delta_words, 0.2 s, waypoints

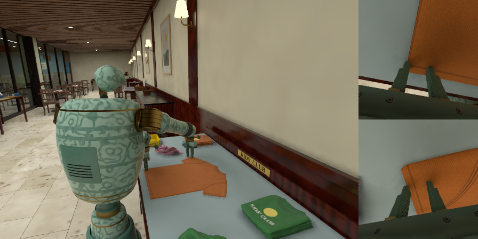R 63 634 1471, 0 100 1, 71 0 -70, 32. L -243 637 1304, 0 100 0, 27 0 -96, 32. Base. Camera 659, -1 23 97, 100 3 0

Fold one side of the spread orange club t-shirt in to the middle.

R down 1 L down 2 tipaway 0 B500500500
